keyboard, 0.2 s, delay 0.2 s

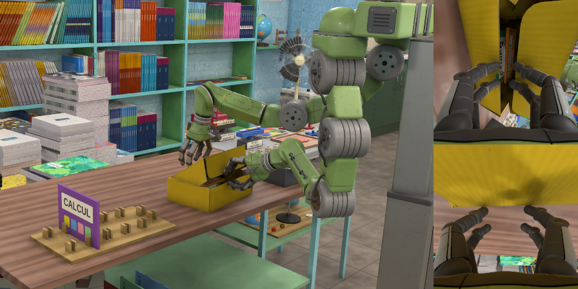R -58 575 1965, -16 98 12, -59 0 -81, 61, tips 18 -37 146, 18 40 147, -18 37 147, -18 -37 146. L 74 580 1817, -70 50 51, -40 -87 29, 21, tips 18 19 145, 18 -18 144, -18 -19 145, -18 14 144. Base. Camera 675, 1 25 97, 100 -4 0

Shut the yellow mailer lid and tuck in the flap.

R> d12 r6 s8 x1 index 0 -2 0 L> a1 f2 s1 i1 j1 z11 thumb 0 14 5 index 0 -23 8 middle 0 -24 8 ring 0 22 7
